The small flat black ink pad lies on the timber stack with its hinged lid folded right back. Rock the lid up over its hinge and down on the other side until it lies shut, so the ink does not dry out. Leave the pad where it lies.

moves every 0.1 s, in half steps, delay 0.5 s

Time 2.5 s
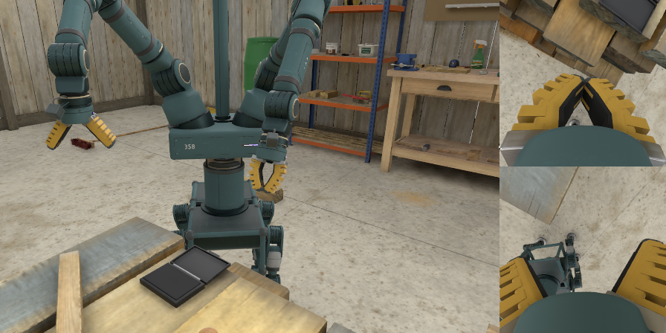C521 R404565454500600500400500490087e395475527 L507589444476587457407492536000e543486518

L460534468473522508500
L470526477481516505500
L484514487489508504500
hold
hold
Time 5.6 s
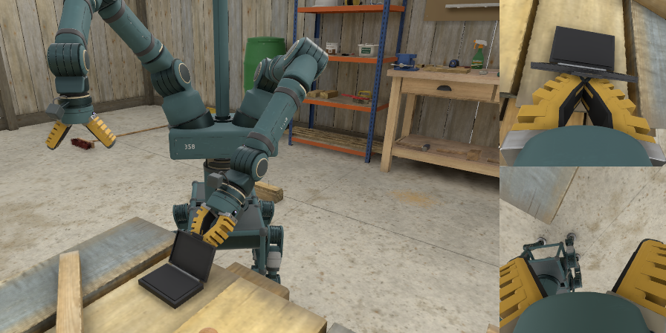C521 R404566454500600500400500490087e395475527 L476602413451564441423500563000e537521500

L473516467
L476520471
L479520474
L480522475
L479518474
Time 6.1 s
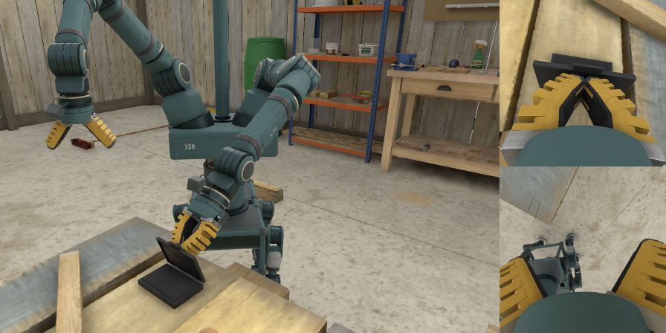C521 R404566454500600500400500490087e395475527 L468601403451564441423500563000e531534497

L478514474
L481514477
L487516483
L495520491
L497522499
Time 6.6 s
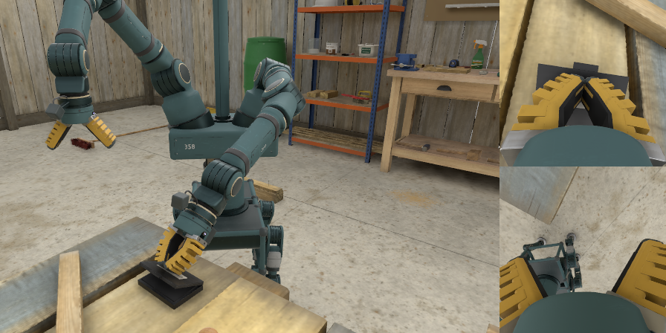C521 R404565454500600500400500490087e395475527 L462606396451564441423500563000e522548497

L501520502
hold
hold
L509500512
L518488525
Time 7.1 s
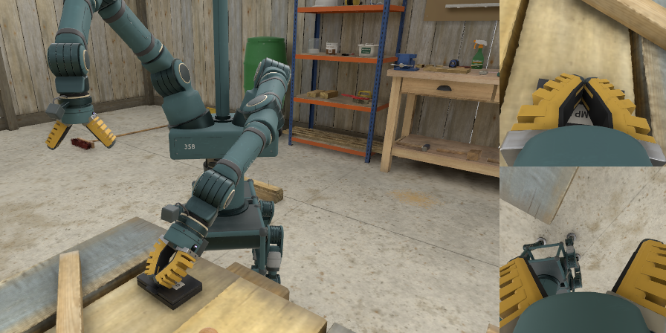C521 R404565454500600500400500490087e395475527 L459610393451564441423500563000e510557498

L527476533500500500540
L531450537500500500540
L535426542502500499540
L541412547502500499540e565378514
L540414551500502500540
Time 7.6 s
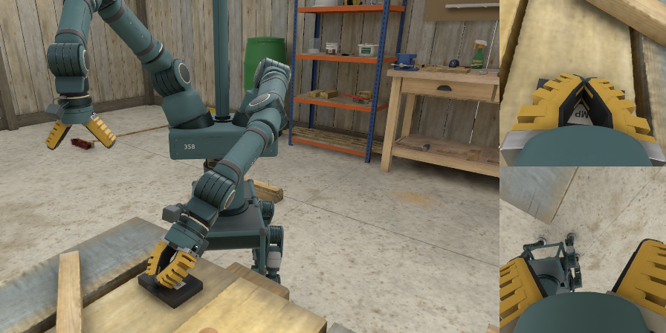C521 R404566454500600500400500490087e395475527 L461609395452564440422500563000e518552497

L536432544500502500540
L528450534502500499540
L516472520502500499540
L505488507500500500540
L501498502500500500523
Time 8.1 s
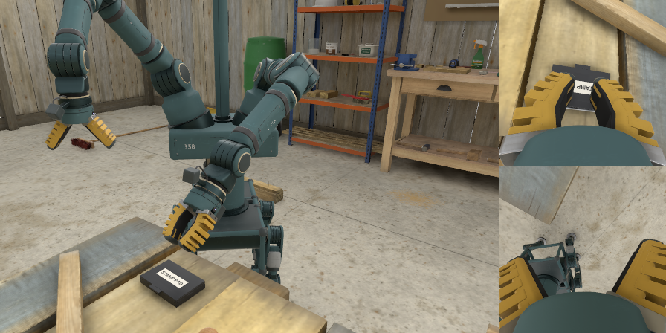C521 R404565454500600500400500490087e395475527 L470591406452564440422500563041e535524499

L500500500
hold
hold
hold
hold
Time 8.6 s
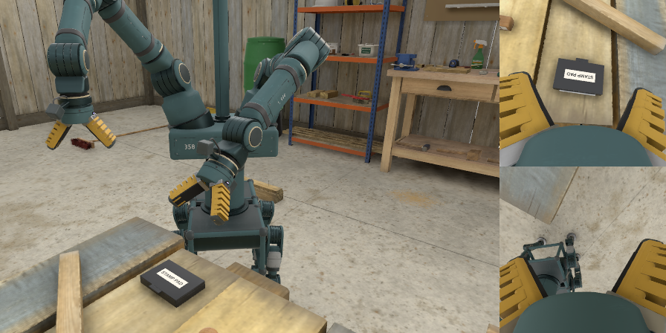C521 R404566454500600500400500490087e395475527 L474584411452564440422500563087e539514502

hold
hold
hold
hold
hold
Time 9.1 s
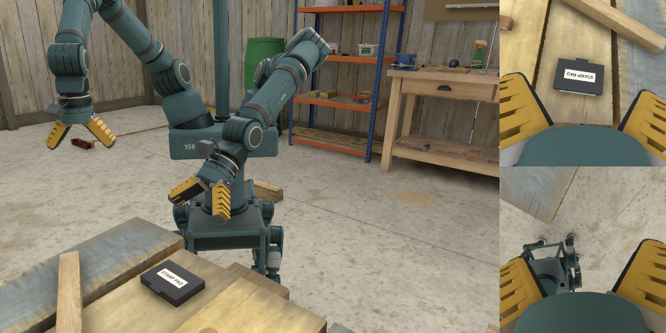C521 R404565454500600500400500490087e395475527 L474584411452564440422500563087e539514502

hold
hold
hold
hold
hold
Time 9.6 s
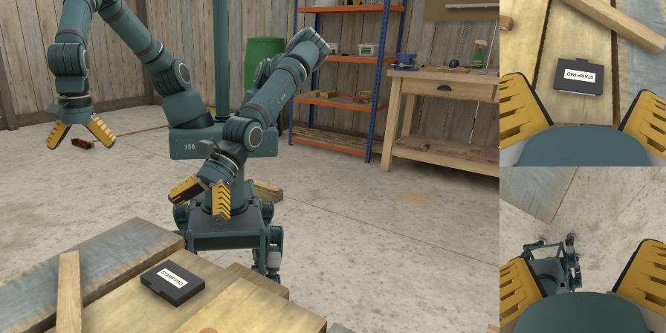C521 R404565454500600500400500490087e395475527 L474584411452564440422500563087e539514502

done
